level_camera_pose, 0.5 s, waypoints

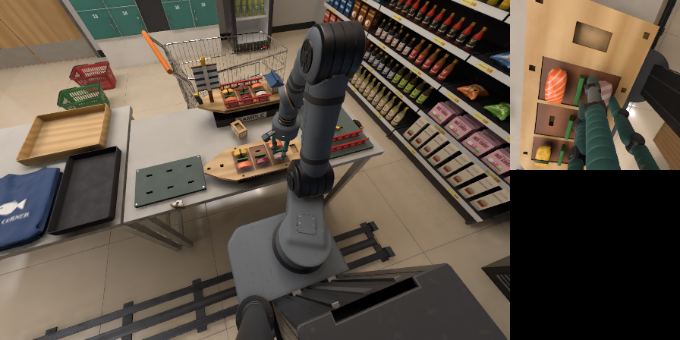R 114 653 494, 1 100 2, 97 0 -26, 39. Base. Camera 728, 0 85 53, 100 0 0
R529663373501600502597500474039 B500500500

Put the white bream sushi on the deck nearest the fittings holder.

R529664373501600502597500474034
